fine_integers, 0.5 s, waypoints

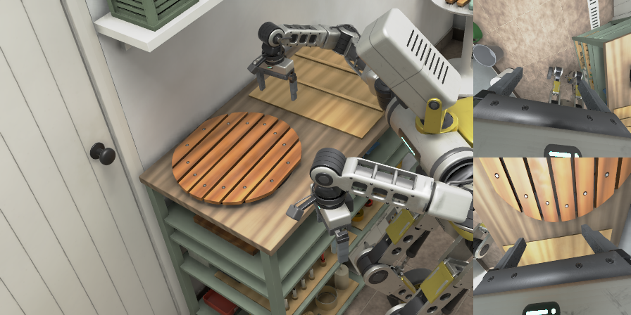R 324 -461 172, 0 1 -100, 62 -79 0, 110. L 421 250 303, 0 0 -100, 0 -100 0, 110. Base. Camera 701 1053 1349, -10 -73 -68, -95 26 -14
32404,-46089,17159,-29660,-10215,-87,11000,42056,24997,30278,-31400,-6,-26,11000,0,0,0

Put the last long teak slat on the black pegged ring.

done
